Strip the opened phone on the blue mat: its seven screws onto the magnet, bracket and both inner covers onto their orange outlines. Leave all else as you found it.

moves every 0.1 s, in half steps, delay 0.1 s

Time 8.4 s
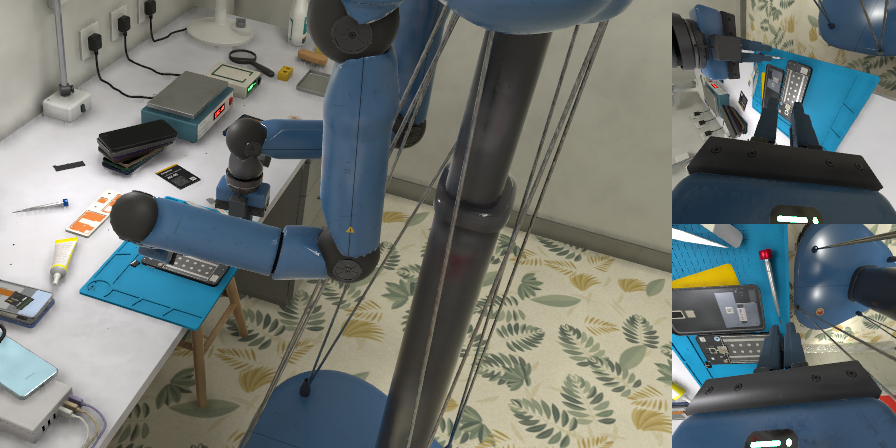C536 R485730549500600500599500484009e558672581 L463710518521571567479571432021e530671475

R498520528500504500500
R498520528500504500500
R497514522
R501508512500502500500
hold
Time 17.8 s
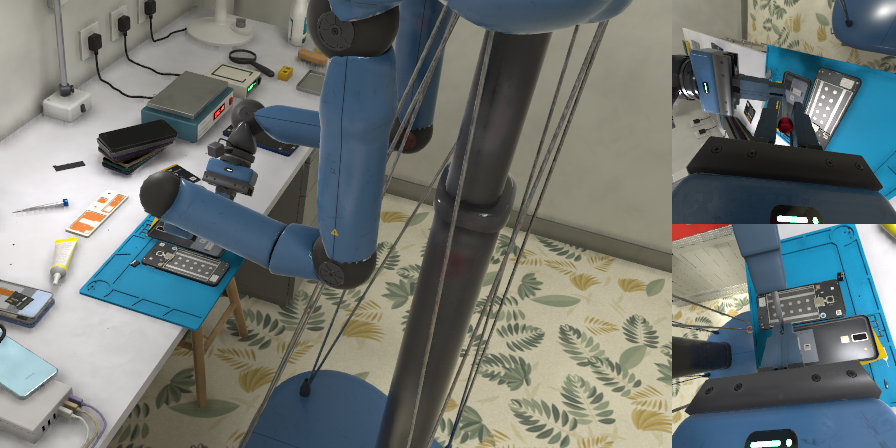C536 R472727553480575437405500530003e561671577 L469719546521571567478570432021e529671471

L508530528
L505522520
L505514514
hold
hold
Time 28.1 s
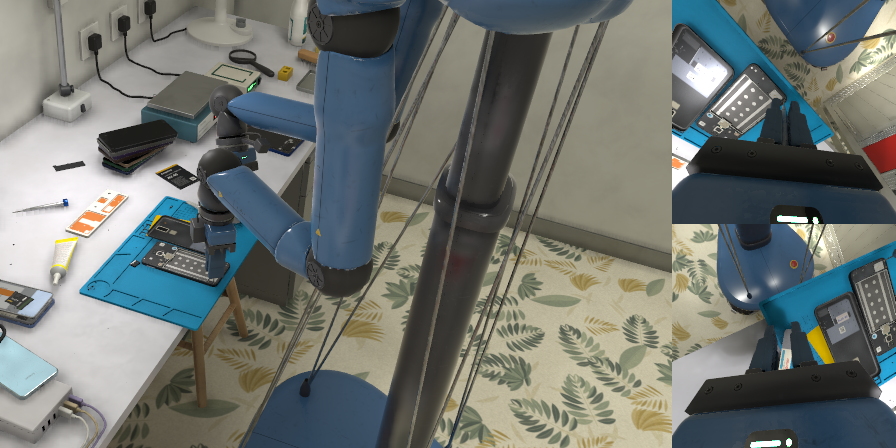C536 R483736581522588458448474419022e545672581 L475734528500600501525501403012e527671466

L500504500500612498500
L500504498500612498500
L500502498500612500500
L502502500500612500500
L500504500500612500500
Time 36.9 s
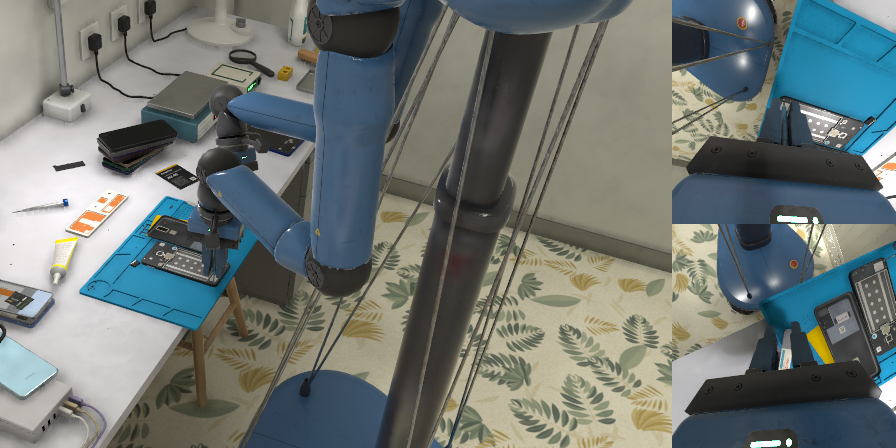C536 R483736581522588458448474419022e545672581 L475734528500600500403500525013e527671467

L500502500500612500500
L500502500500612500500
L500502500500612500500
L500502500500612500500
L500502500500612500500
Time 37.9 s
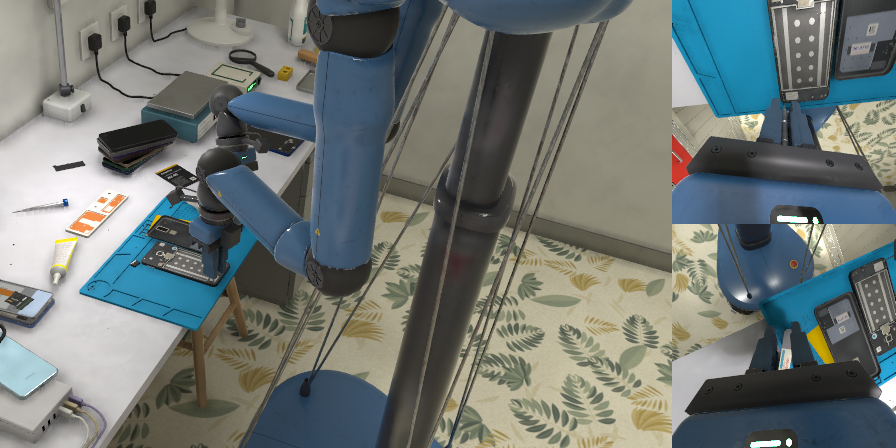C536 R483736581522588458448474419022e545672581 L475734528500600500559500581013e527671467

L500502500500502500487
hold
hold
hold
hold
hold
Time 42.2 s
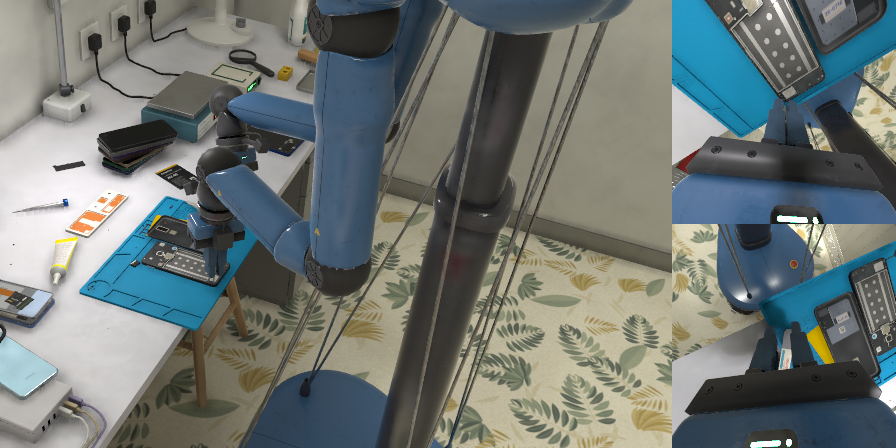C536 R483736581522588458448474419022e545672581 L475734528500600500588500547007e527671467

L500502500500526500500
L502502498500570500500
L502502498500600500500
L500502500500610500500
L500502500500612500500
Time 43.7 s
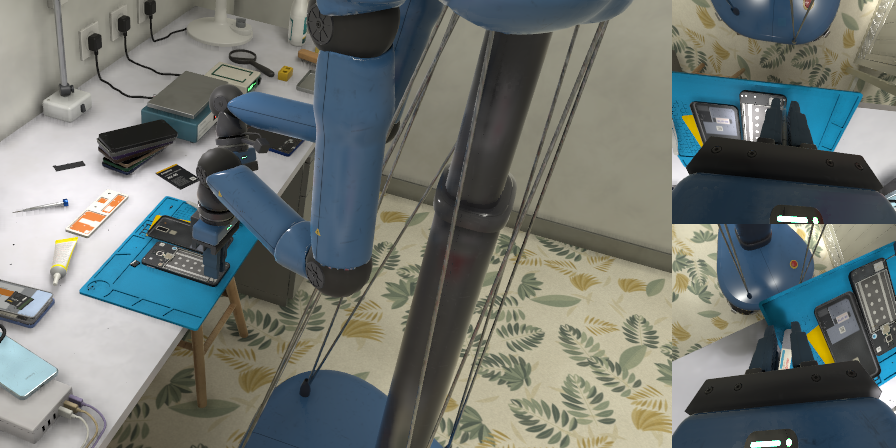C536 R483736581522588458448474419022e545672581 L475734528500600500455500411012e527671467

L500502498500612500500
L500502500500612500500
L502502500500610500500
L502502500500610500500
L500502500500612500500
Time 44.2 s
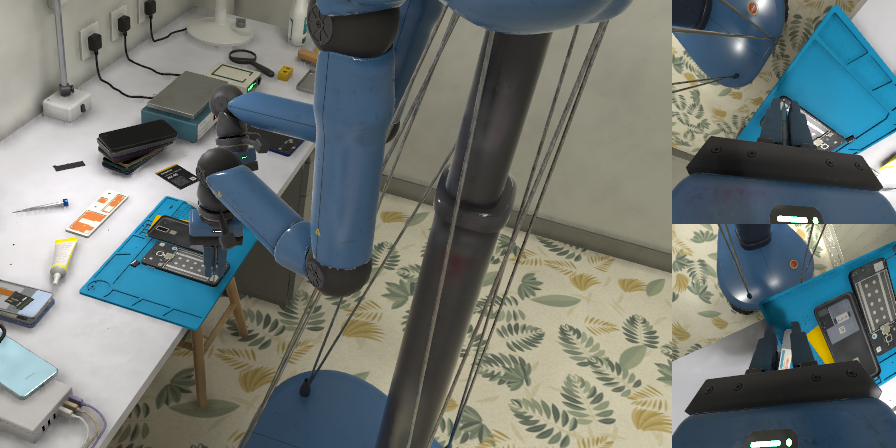C536 R483736581522588458448474419022e545672581 L475734528500600500400500494012e527671467

L500502500500612500500
L500502498500612500500
L500502498500612500500
L500502500500612500500
L500502500500612500500
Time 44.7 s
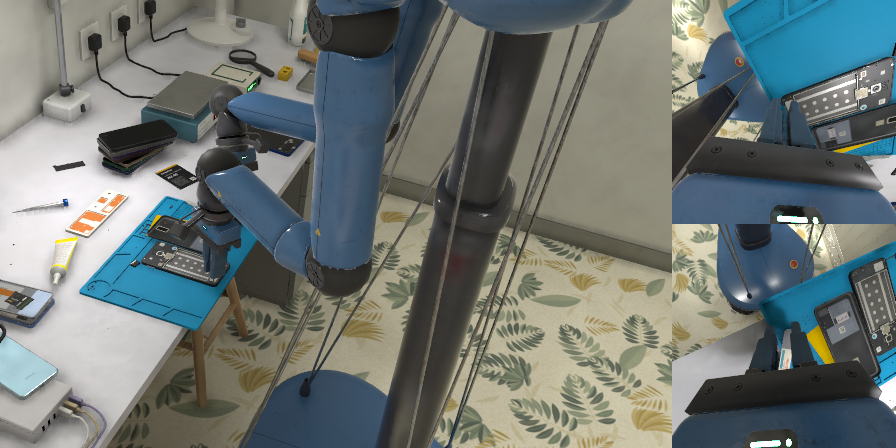C536 R483736581522588458448474419022e545672581 L475734528500600500444500583012e527671467

L500502500500612500500
L500502500500612502500
L502502500500612500500
L502502498500588500500
L500502500500544500500
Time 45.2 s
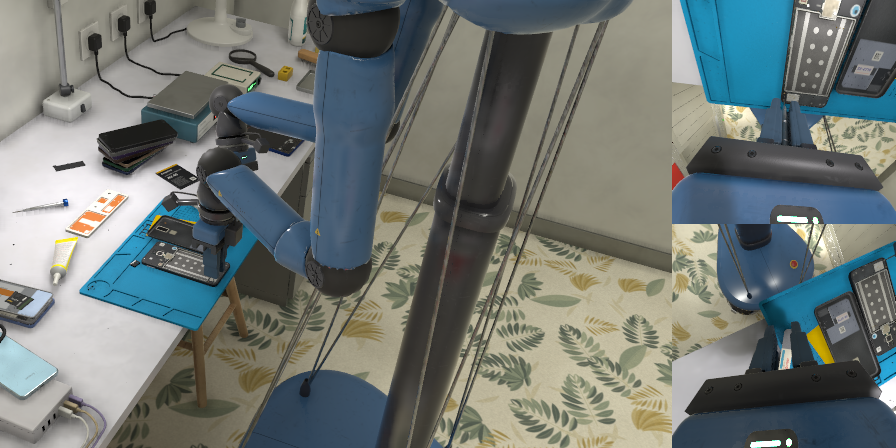C536 R483736581522588458448474419022e545672581 L475734528500600500544500590012e527671467

hold
hold
L500502498500500500487
hold
hold
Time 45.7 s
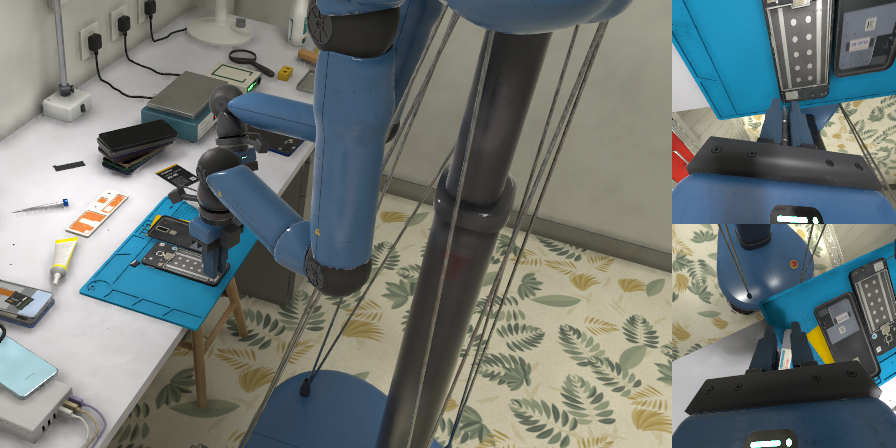C536 R483736581522588458448474419022e545672581 L475734528500600500560500580012e527671467

hold
hold
L500502500
L500502500500476500500
L500502500500432500500
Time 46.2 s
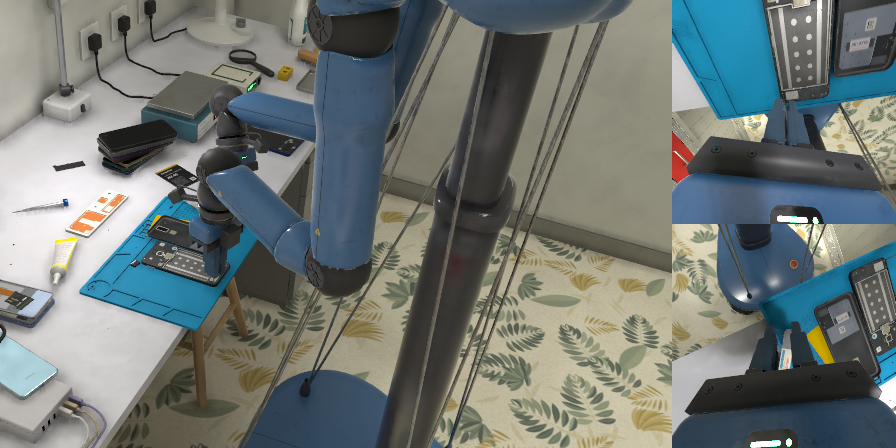C536 R483736581522588458448474419022e545672581 L475734528500600500554500584006e527671467

L500502500500402500500
L500502500500392500500
L500502500500388500500
L500502500500390500500
L500502500500390500500
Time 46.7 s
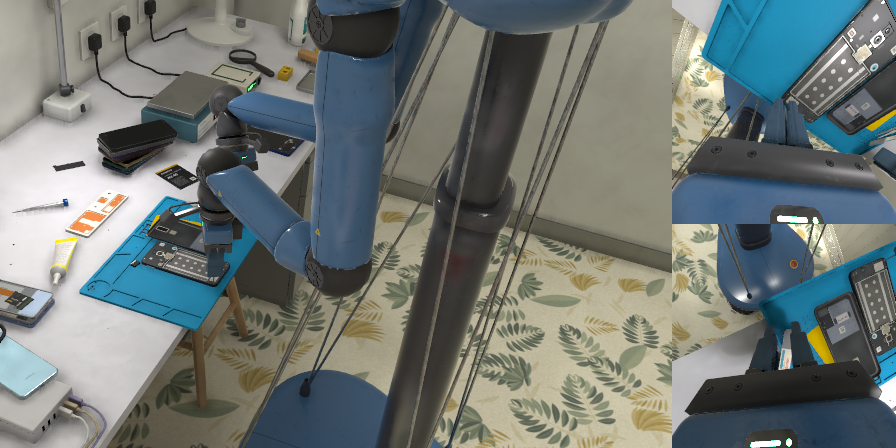C536 R483736581522588458448474419022e545672581 L475734528500600500469500595006e527671467

L500502500500390500500
L500502498500390500500
L500502498500390500500
L500502498500390500500
L500502500498388498500
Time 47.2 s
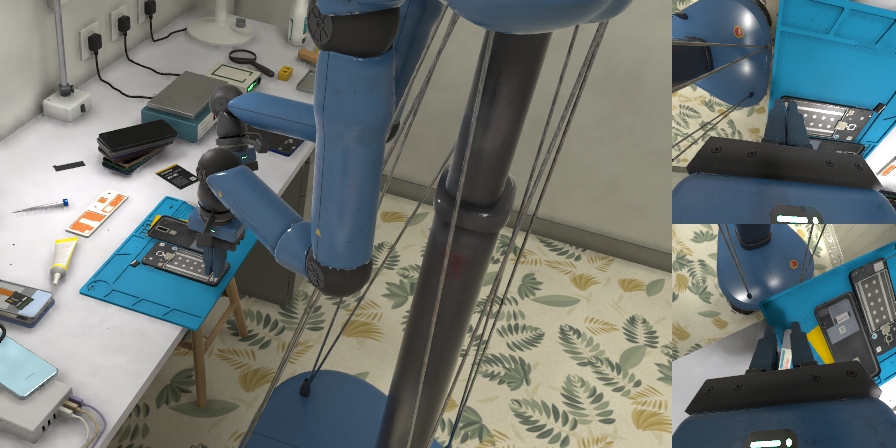C536 R483736581522588458448474419022e545672581 L475734528500600501402500521006e527671466

L500502500500390498500
L502502498500390500500
L502502498500390500500
L502502500500390500500
L502502500500390498500
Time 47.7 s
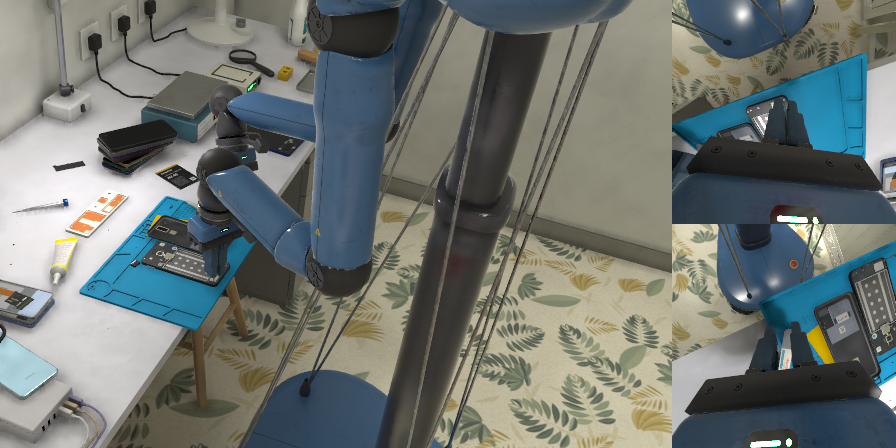C536 R483736581522588458448474419022e545672581 L475734528500600500433500426006e527671467

L502502500500388498500
L502502498500388498500
L502502500500390500500
L502502500500390500500
L502502500500390500500
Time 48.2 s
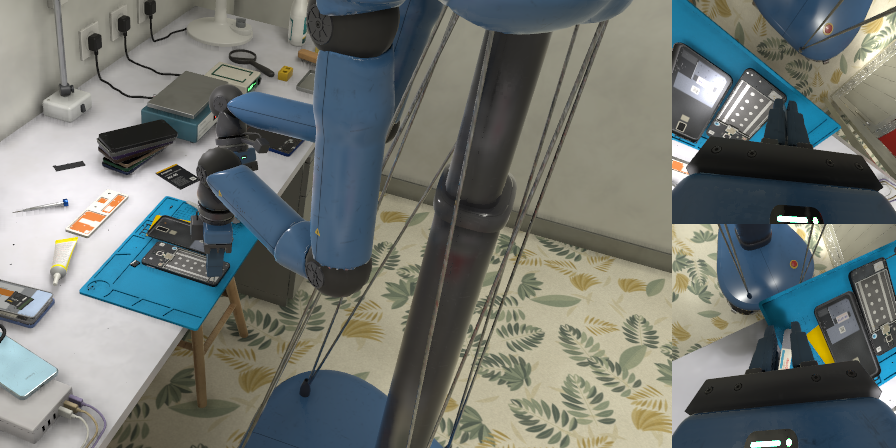C536 R483736581522588458448474419022e545672581 L475734528499600500531500405006e527671467

L502502500500390498500
L500502500500390498500
L502502500500390500500
L502502500500390500500
L500502500502390500500
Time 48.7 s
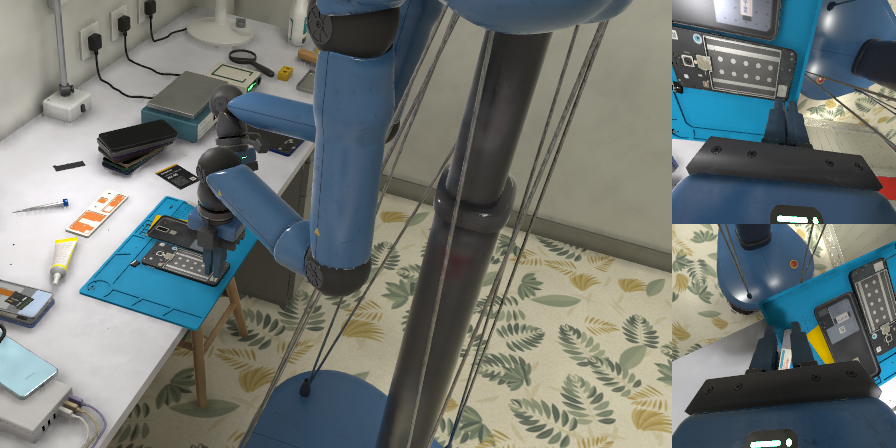C536 R483736581522588458448474419022e545672581 L475734528500600499599500489006e527671467

L500502500502390500500
L500502500500414500500
L500502500500458500500
hold
hold
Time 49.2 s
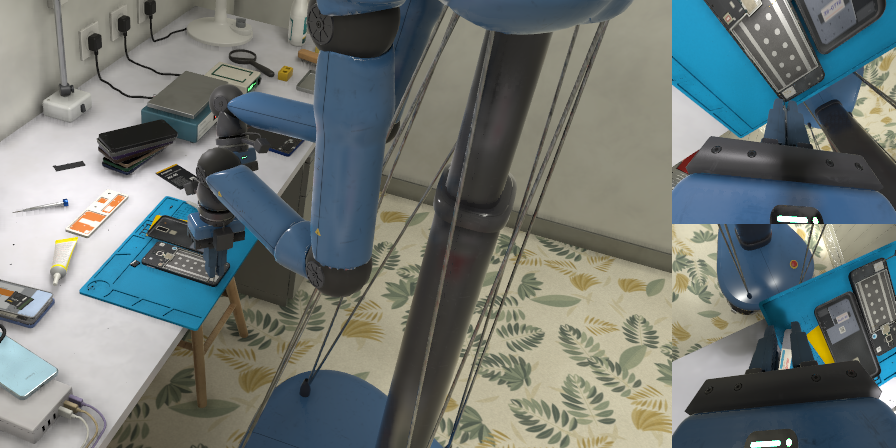C536 R483736581522588458448474419022e545672581 L475734528500600500588500547006e527671467

L500502500500500500510
L500502500500500500506
hold
hold
L500502500500508500500
L500502500500546500500
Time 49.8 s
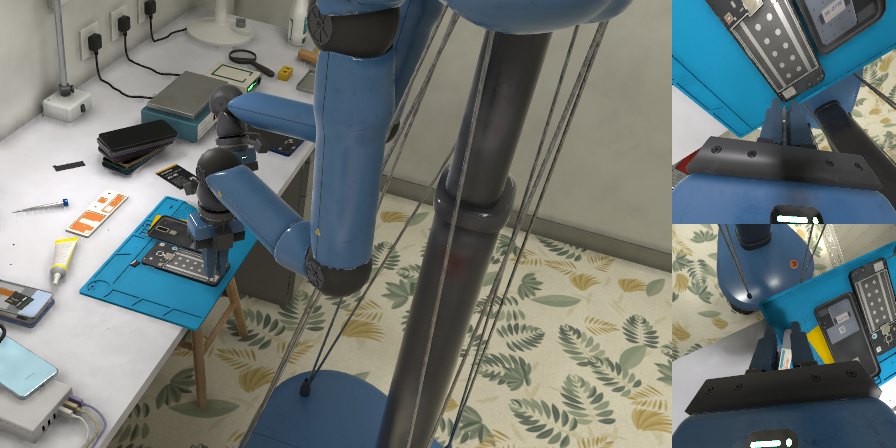C536 R483736581522588458448474419022e545672581 L475734528500600500589500547012e527671467

L500502500500588500500
L500502500500608500500
L500502500500612500500
L500502500500612500500
L502502500500612500500
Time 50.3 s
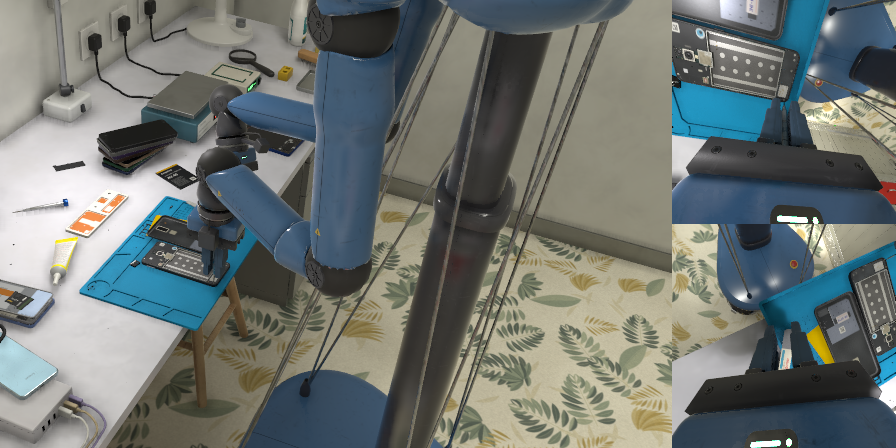C536 R483736581522588458448474419022e545672581 L475734528500600500589500455012e527671467

L502502500500612500500
L500502498500612500500
L500502498500612500500
L500502500500612500500
L500502500500612500500
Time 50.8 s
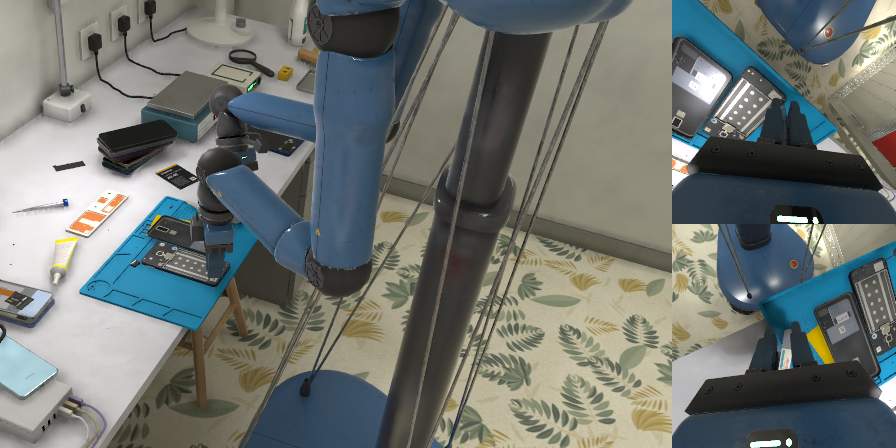C536 R483736581522588458448474419022e545672581 L475734528500600500516500401012e527671467

L500502500500612500500
L500502500500612500500
L500502500500612500500
L500502500500612500500
L500502500500612500500
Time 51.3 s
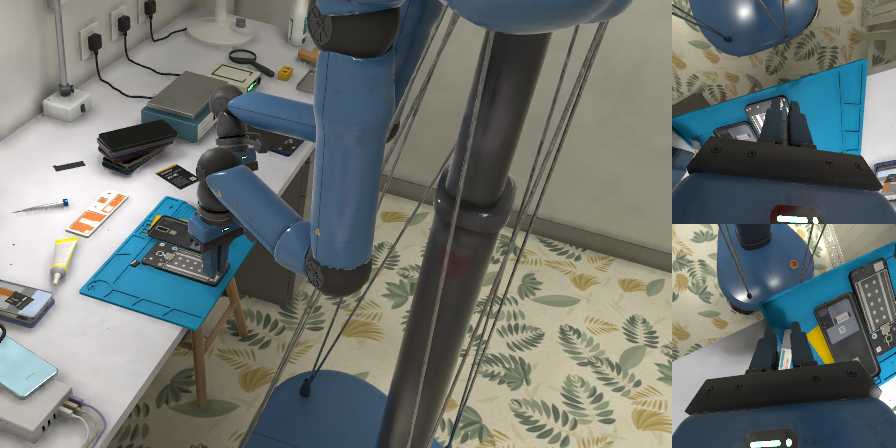C536 R483736581522588458448474419022e545672581 L475734528500600500422500437012e527671467

L502502500500612500500
L502502498500612500500
L500502498500612500500
L500502500500612500500
L500502500500610500500
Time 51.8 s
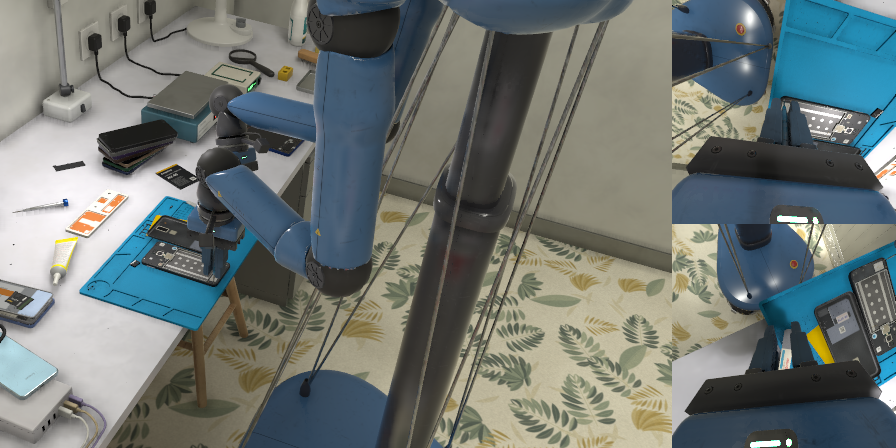C536 R483736581522588458448474419022e545672581 L475734528500600500407500536012e527671467

L500502500500610500500
L500502500500612500500
L500502500500612500500
L500502500500612500500
L502502498500612500500
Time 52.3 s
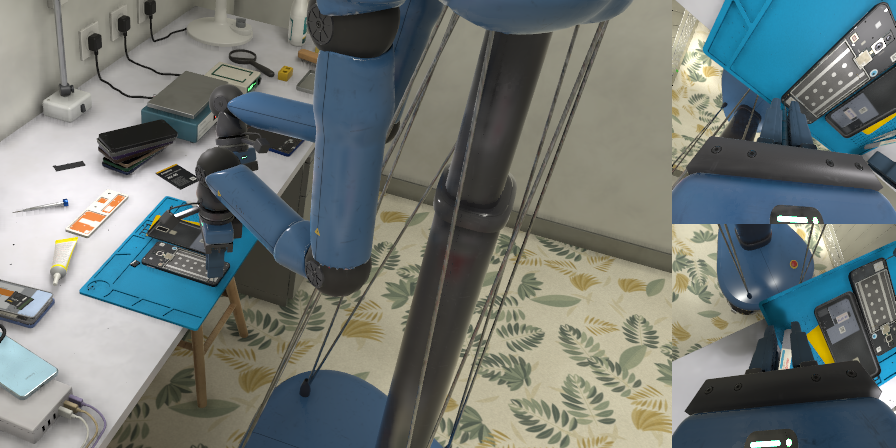C536 R483736581522588458448474419022e545672581 L475734528500600500483500599012e527671467

L502502498500612500500
L500502500500604500500
L500502500500566500500
L500502500500524500500
hold
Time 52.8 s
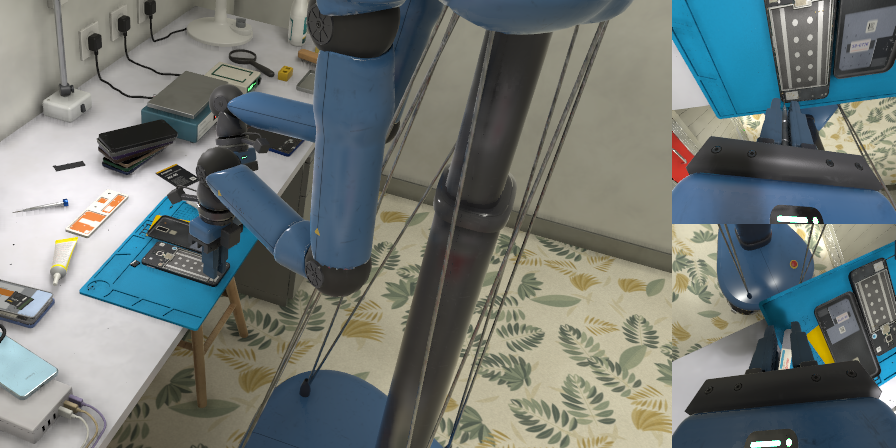C536 R483736581522588458448474419022e545672581 L475734528500600500560500580012e527671467

L500502500500502500487
hold
hold
hold
L500502498500500500500
hold
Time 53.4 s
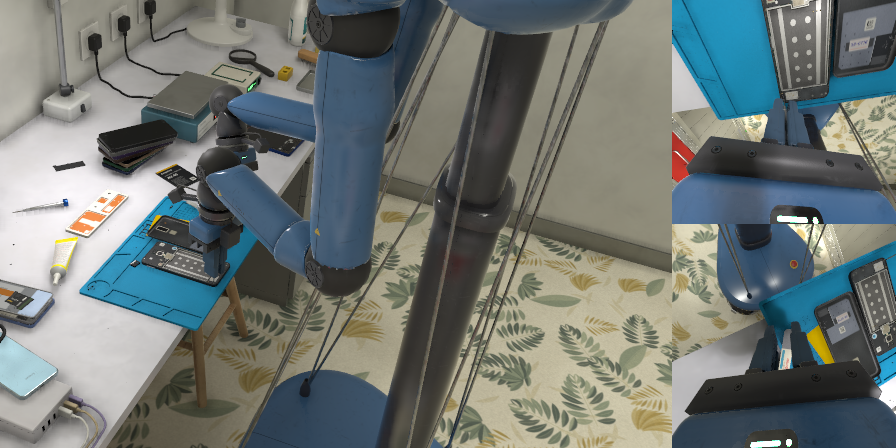C536 R483736581522588458448474419022e545672581 L475734528500600500560500580006e527671467

L500502500500492500500
L500502500500454500500
L500502500500414500500
L500502500500394500500
L500502500500390500500
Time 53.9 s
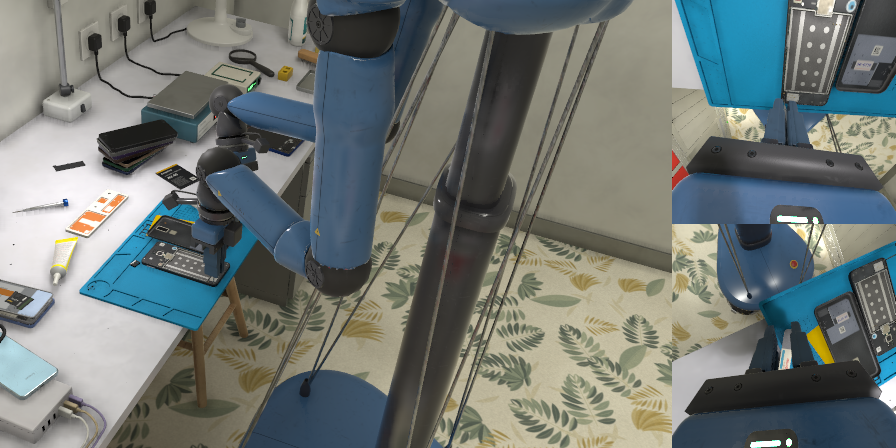C536 R483736581522588458448474419022e545672581 L475734528500600500530500595006e527671467

L500502500500390500500
L500502500500390500500
L500502500500390500500
L500502500500388500500
L500502500500388500500
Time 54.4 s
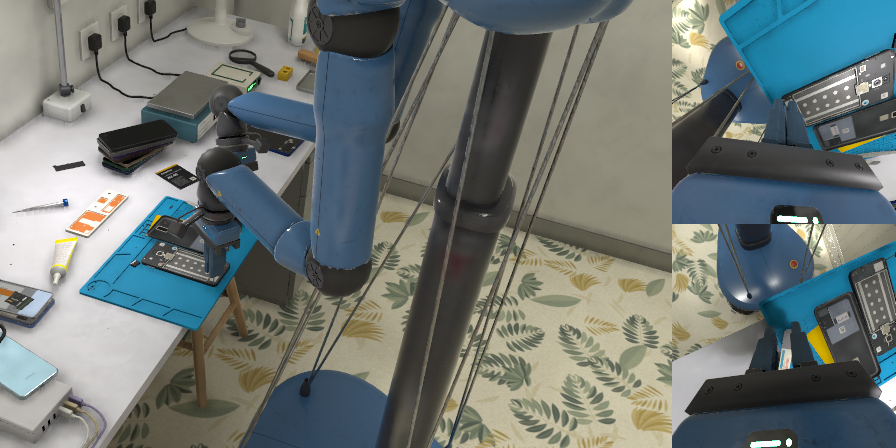C536 R483736581522588458448474419022e545672581 L475734528500600500433500574006e527671467

L500502500500390500500
L502502500500390500500
L502502500500390500500
L500502498500390500500
L500502500500390500500
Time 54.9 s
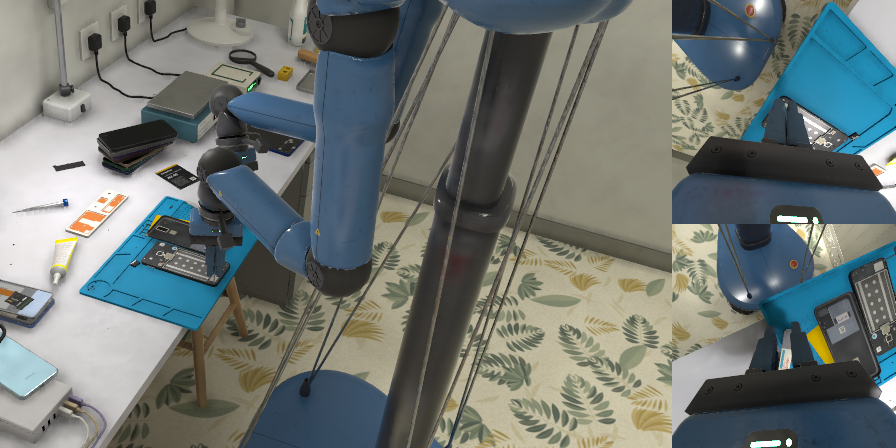C536 R483736581522588458448474419022e545672581 L475734528500600500402500479006e527671467

L500502500500390500500
L500502500500390500500
L500502500500390500500
L500502500500390500500
L500502500502390500500
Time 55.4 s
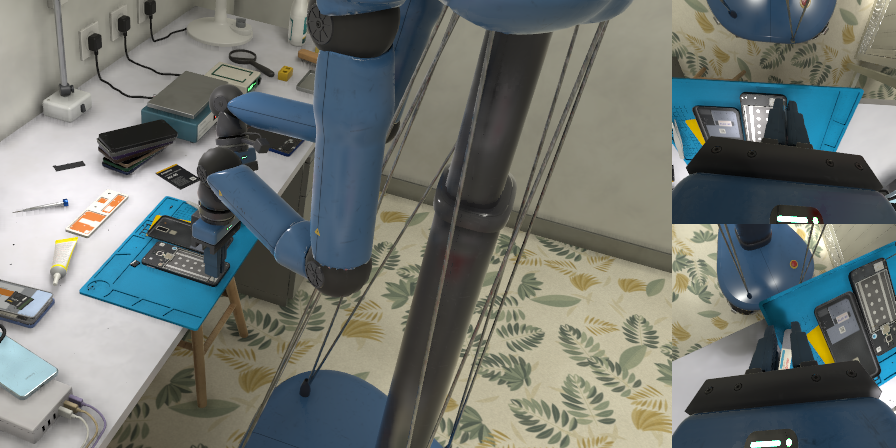C536 R483736581522588458448474419022e545672581 L475734528500600500469500405006e527671467

L500502498502390500500
L500502500500390500500
L500502500500390500500
L500502500500390500500
L500502500500390500500
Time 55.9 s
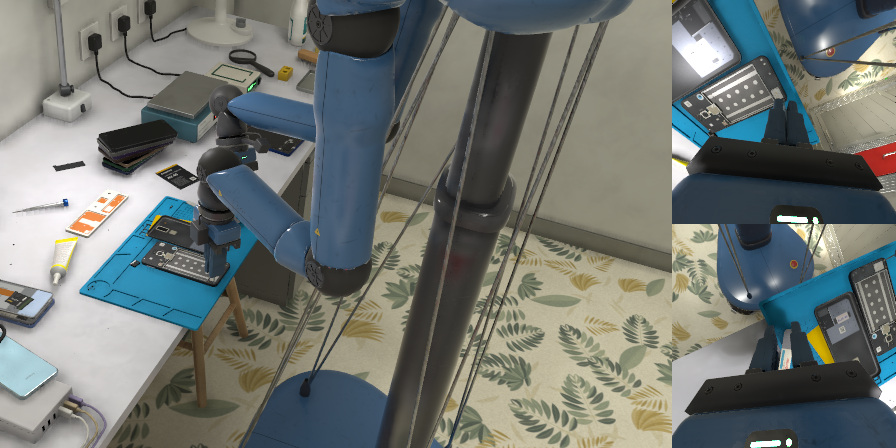C536 R483736581522588458448474419022e545672581 L475734528500600500567500425006e527671467

L500502500500390500500
L500502498500390500500
L500502498500390500500
L500502500500398500500
L500502500500436500500
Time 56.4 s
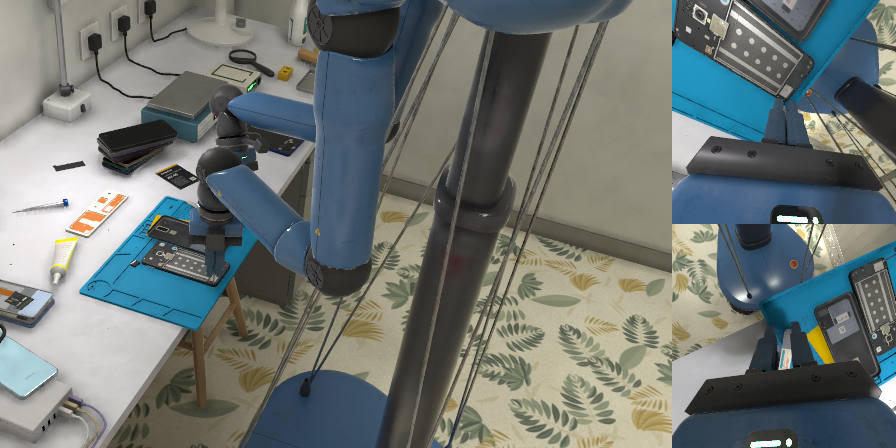C536 R483736581522588458448474419022e545672581 L475734528500600500596500530006e527671467

hold
hold
L500502500500500500500
hold
hold
L500500500
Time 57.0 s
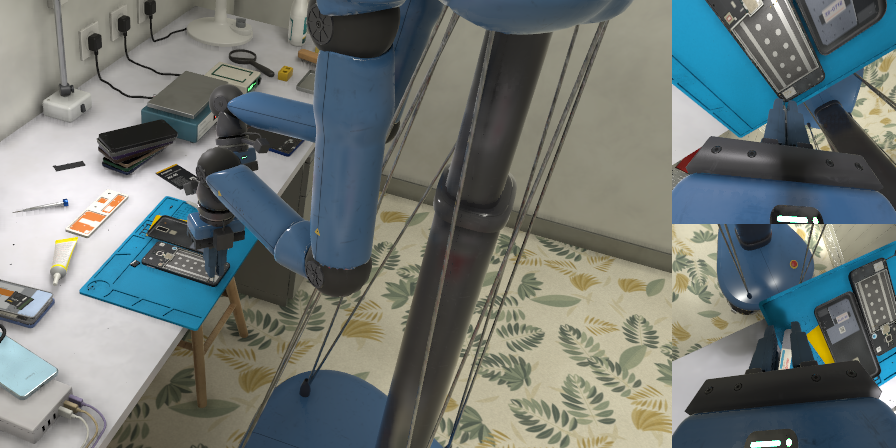C536 R483736581522588458448474419022e545672581 L475734528500600500588500547006e527671467

hold
L500498500
hold
hold
hold
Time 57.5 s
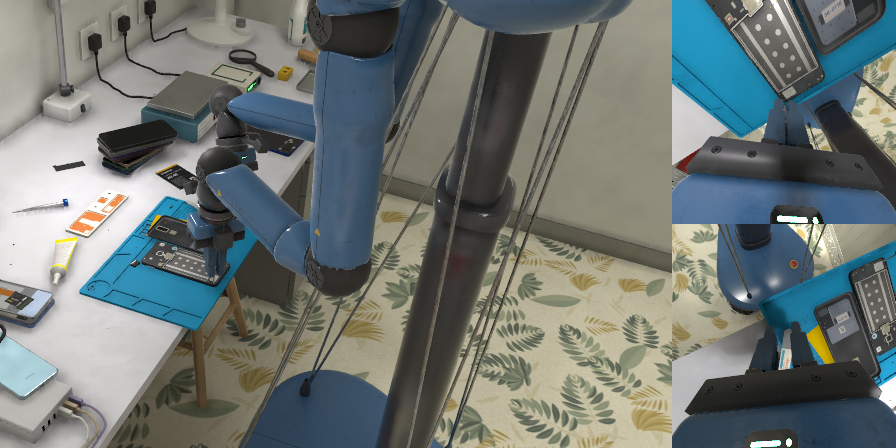C536 R483736581522588458448474419022e545672581 L475734528500600500588500547006e527671467

hold
hold
hold
hold
hold
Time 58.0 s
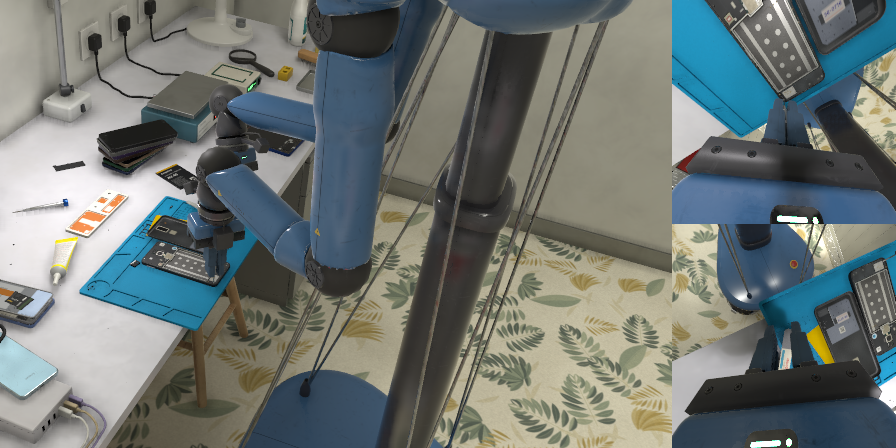C536 R483736581522588458448474419022e545672581 L475734528500600500588500547006e527671467

L502500500
R500502500
L500502500
hold
hold
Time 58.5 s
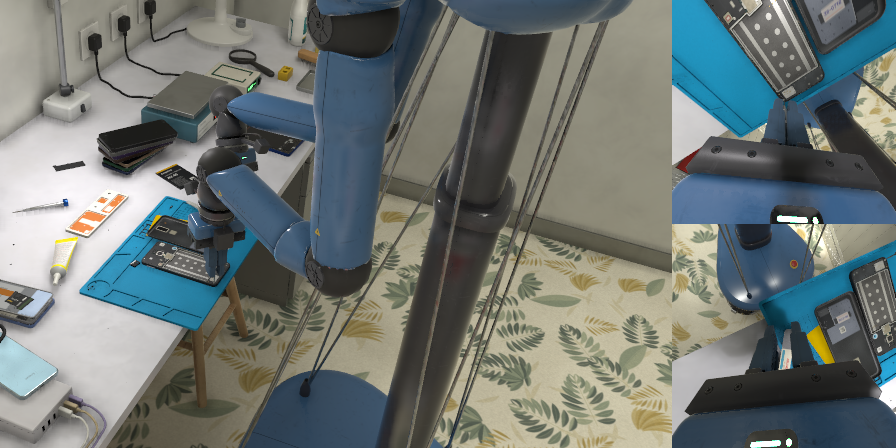C536 R483736581522588458448474419022e545672581 L475734528500600500588500547006e527671467

hold
hold
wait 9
R500498500 L500500500
R500494500 L500494500
R500490500e502490500 L500490500e500490500
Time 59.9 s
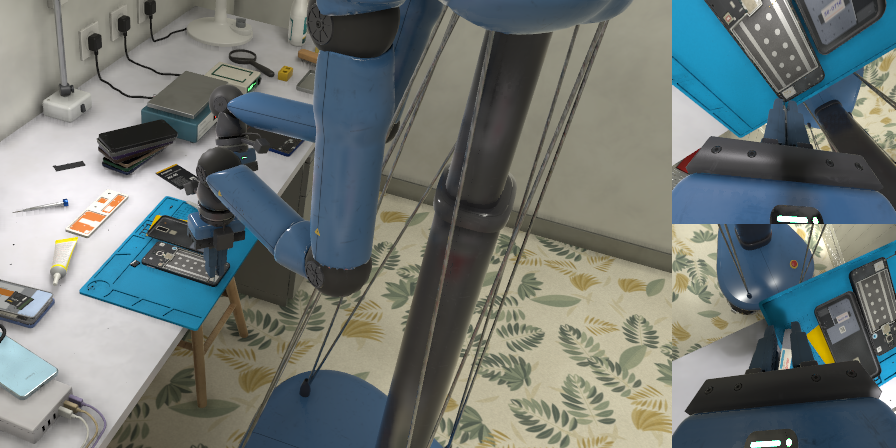C536 R483736581522588458448474419022e545672581 L475734528500600500588500547006e527671467

R500490500e500488500 L500490500e500488500
hold
hold
hold
L480496503500498500500
L458492508500496500500
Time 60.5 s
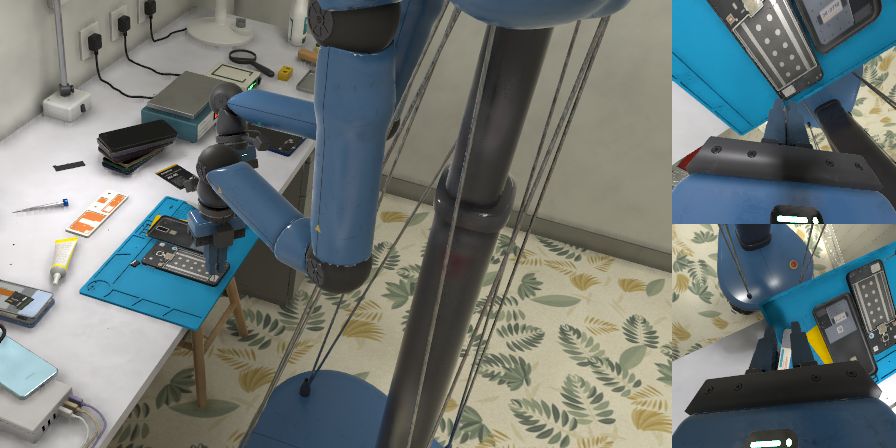C536 R483734581522588458448474419022e545670581 L475732528500600500588500547006e527670467

L439494516500494500500
R500500500 L425498520500492500500
L415498521500492500500
L415498521500492502500
L421498519500492502500
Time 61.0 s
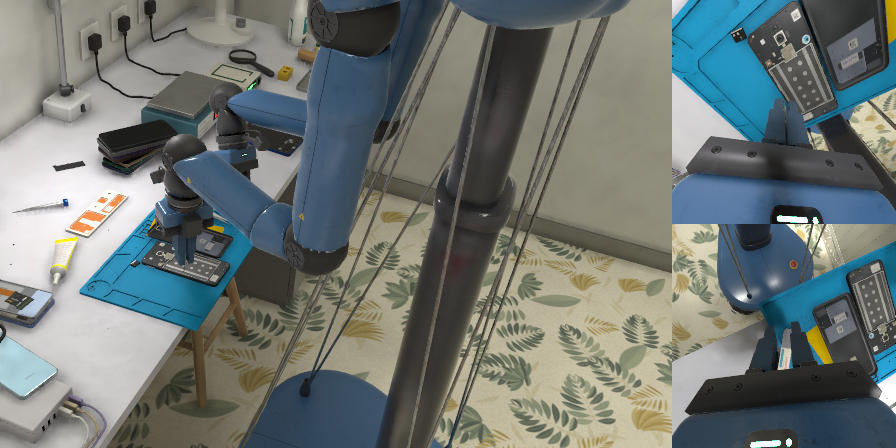C536 R483734581522588458448474419022e545670581 L458731532501600500585499552006e517670478

L431498516500494502500
L443498513500496500500
L455500511500496500500
L468502508
L482504505500498502500
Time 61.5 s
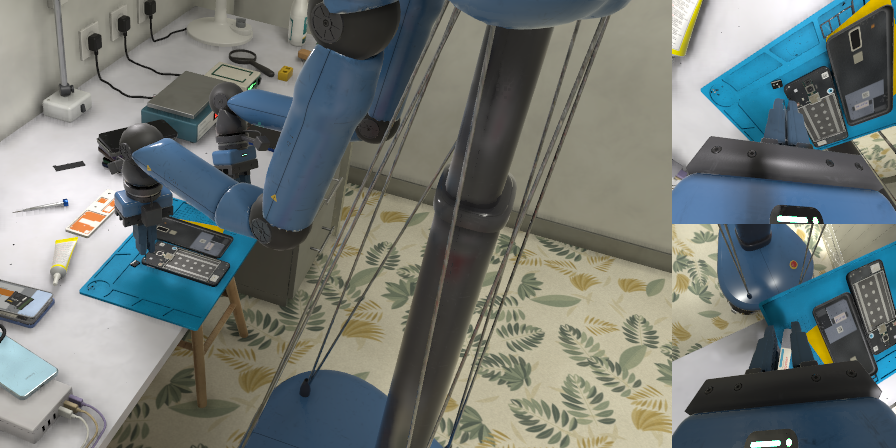C536 R483734581522588458448474419022e545670581 L440731536501600500582499557006e503668488

hold
hold
L500498500
hold
L500500500
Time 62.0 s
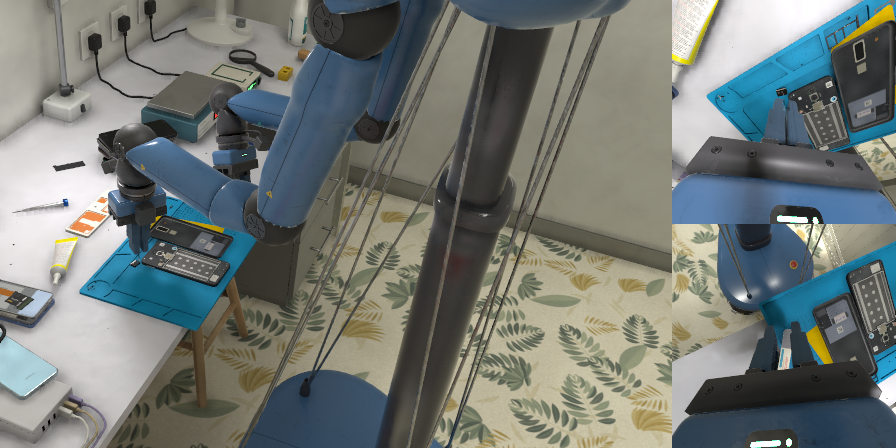C536 R483734581522588458448474419022e545670581 L438732537500600500582500557006e502668489

hold
L500500500
L496502506
L493502512
L493504512
L494506508
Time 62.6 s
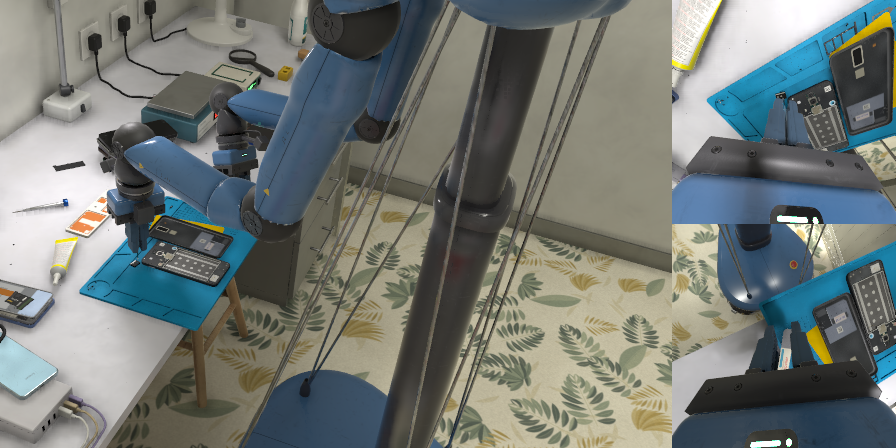C536 R483734581522588458448474419022e545670581 L437732539500600500582500557006e500667490

L496506504
L498506500
hold
L502504500
hold
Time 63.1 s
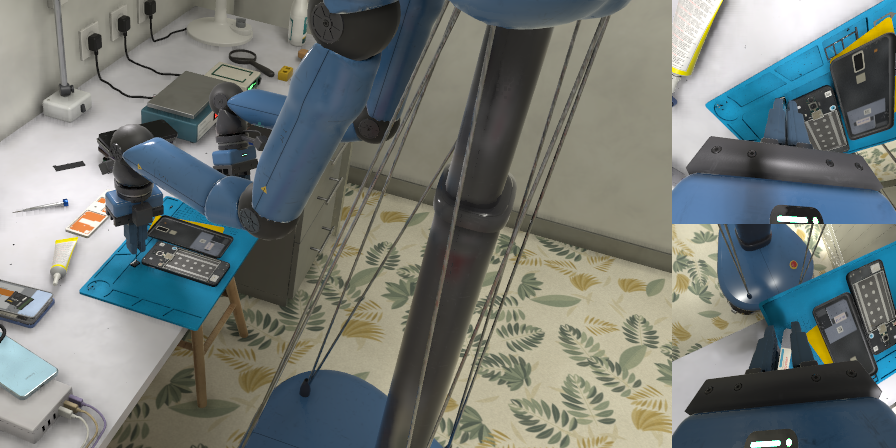C536 R483734581522588458448474419022e545670581 L436734539500600500582500557006e499667491

L500502500
hold
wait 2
L500500500
L500496500
L500494500
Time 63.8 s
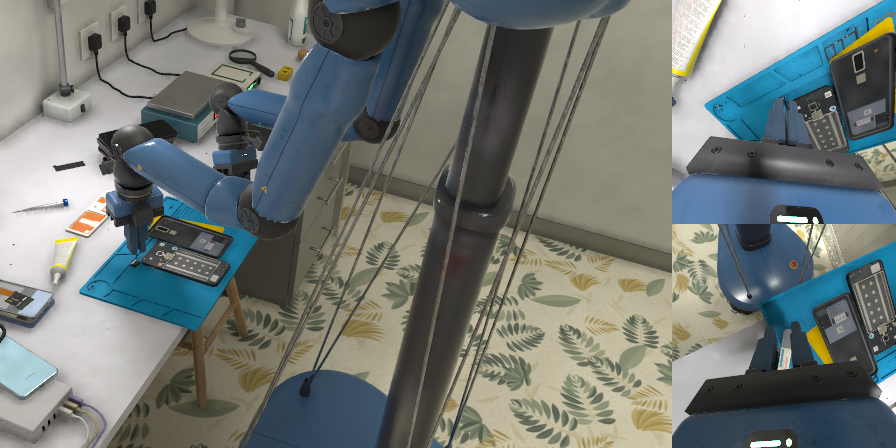C536 R483734581522588458448474419022e545670581 L436734539500600500582500557006e499667491

L502490500500504500500
L506486500500524500500
L512484499500550500500
L520488499500576500500
L524494499498596500500
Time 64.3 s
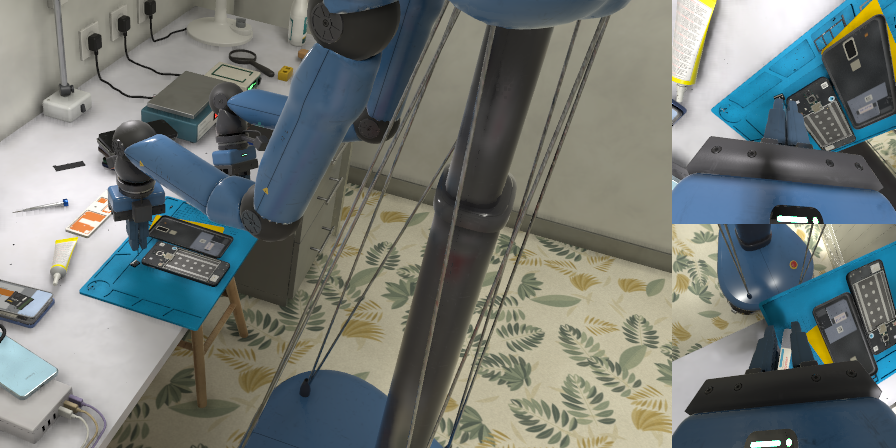C536 R483734581522588458448474419022e545670581 L437731539500600500591500540006e501667490

L526500498498604500500
L526500500500604498500
L526500500500604498500
L524500501500604500500
L526500498500606500500
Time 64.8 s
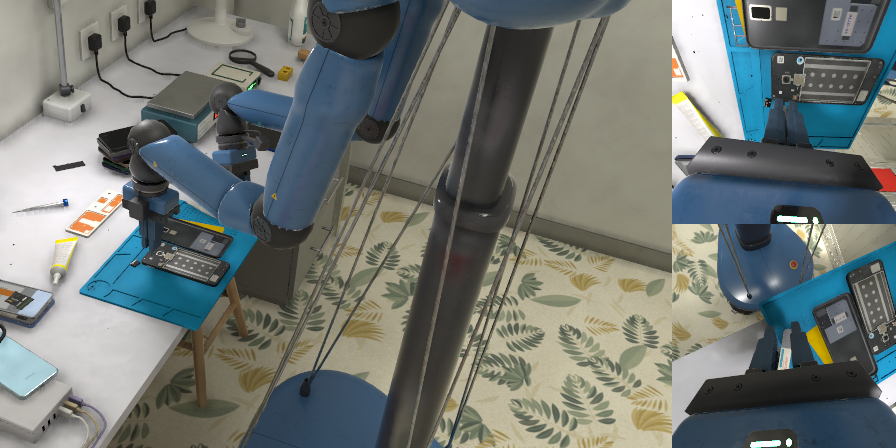C536 R483734581522588458448474419022e545670581 L444731539500600500586500449006e505668488

L526500498500606500500
L526500498500606498500
L526500498500604498500
L526500500500604500500
L524500501500606500500
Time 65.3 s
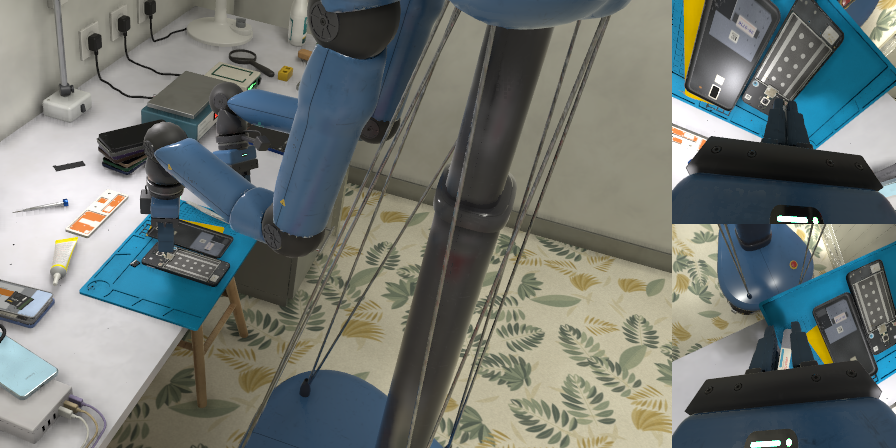C536 R483734581522588458448474419022e545670581 L451731539500600500503500400006e510669485

L524500499500606500500
L526500500500604500500
L526500500500604500500
L526500498500606500500
L524498499500606500500
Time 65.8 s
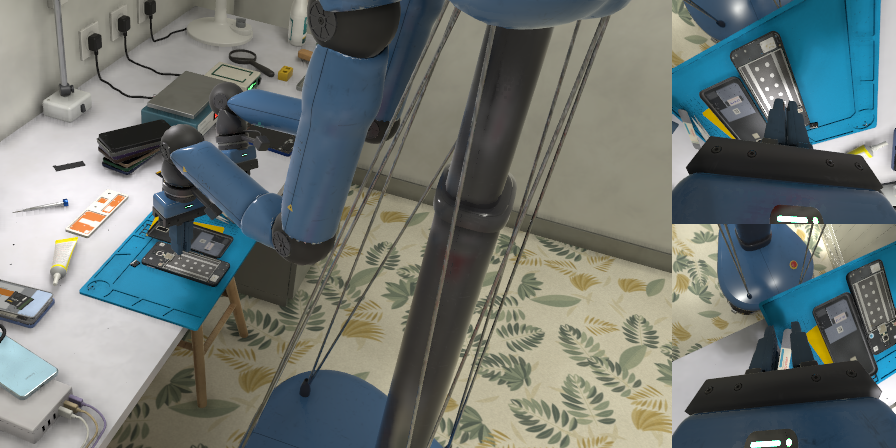C536 R483734581522588458448474419022e545670581 L458731539500600500417500444006e514670481

L526500498500604498500
L526500500500604498500
L524500501500606500500
L524500499500606500500
L526500498500604500500
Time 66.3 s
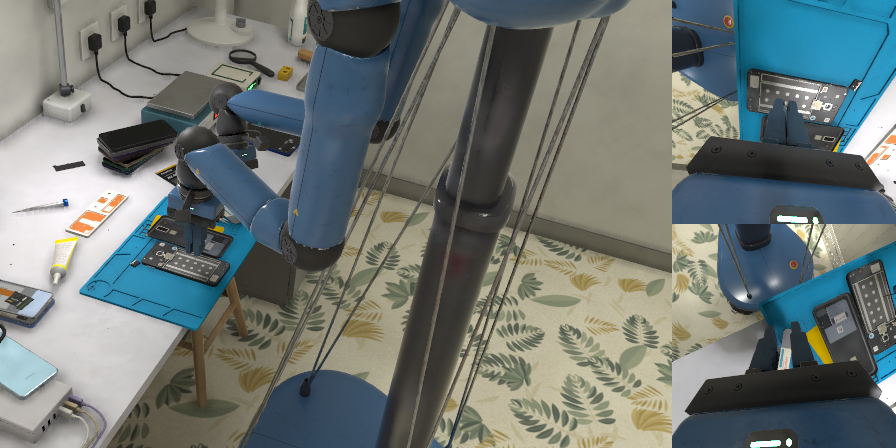C536 R483734581522588458448474419022e545670581 L465731539500600500408500540006e517670478

L526500500502604500500
L526500500502606500500
L526500498500606500500
L524500499500604500500
L524500501500600500500
